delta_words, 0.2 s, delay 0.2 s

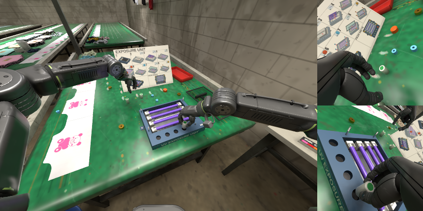R 123 393 310, 0 100 0, -78 0 62, 13, tips 15 26 104, 19 53 105, 4 51 104, -8 36 47, -18 35 43. L -156 350 531, 0 100 -1, -31 -1 -95, 33, tips 13 -17 105, 20 -62 105, 5 -62 105, -8 -34 55, -18 -33 50. Base. Head 0 42. Camera 472, 0 67 74, 100 0 0

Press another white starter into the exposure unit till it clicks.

R down 1 tipaway 0 close 13t498514496i499493498m501493497r500500500l500500500 L left 54 down 56 away 19 cw 10 close 1t500500500i500500500m501500500r500500500l500500500 B500500500 E499500
